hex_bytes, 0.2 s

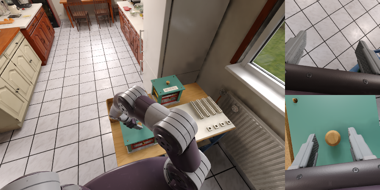R -24 750 403, 52 84 16, 31 0 -95, 58. L -474 655 -23, -61 73 31, 45 0 89, 94. Base. Camera 1775, 0 75 66, 100 0 0

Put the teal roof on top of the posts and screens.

89E80266680080080061E800800800800800800000800800800
